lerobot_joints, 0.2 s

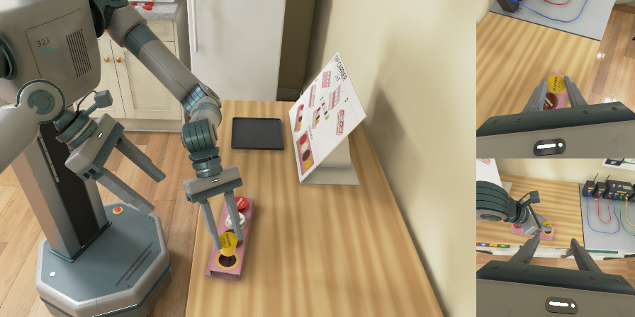R joints 62 56 -41 131 -115 89 41, 600 -259 294, 60 24 -77, 37 -93 0, 80. L joints 56 -2 -56 81 -149 83 26, 721 -161 102, 46 -31 -83, -57 -82 0, 46. Torso joints 737. Base. Camera 990 -669 834, -34 69 -64, 89 45 2
{"right_j1.pos": 61.9, "right_j2.pos": 56.0, "right_j3.pos": -41.4, "right_j4.pos": 131.4, "right_j5.pos": -114.5, "right_j6.pos": 89.4, "right_j7.pos": 41.0, "right_grip.pos": 63, "left_j1.pos": 55.9, "left_j2.pos": -2.1, "left_j3.pos": -55.8, "left_j4.pos": 81.3, "left_j5.pos": -148.8, "left_j6.pos": 82.8, "left_j7.pos": 26.3, "left_grip.pos": 36, "t1.pos": 736.7, "forward.pos": 0.0, "left.pos": 0.0, "turn_left.pos": 0.0}

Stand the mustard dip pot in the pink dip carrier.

{"right_j1.pos": 61.9, "right_j2.pos": 55.9, "right_j3.pos": -41.5, "right_j4.pos": 131.5, "right_j5.pos": -114.5, "right_j6.pos": 89.4, "right_j7.pos": 41.0, "right_grip.pos": 63, "left_j1.pos": 55.9, "left_j2.pos": -2.6, "left_j3.pos": -57.1, "left_j4.pos": 79.4, "left_j5.pos": -149.1, "left_j6.pos": 80.4, "left_j7.pos": 26.8, "left_grip.pos": 34, "t1.pos": 737.3, "forward.pos": 0.0, "left.pos": 0.0, "turn_left.pos": 0.0}
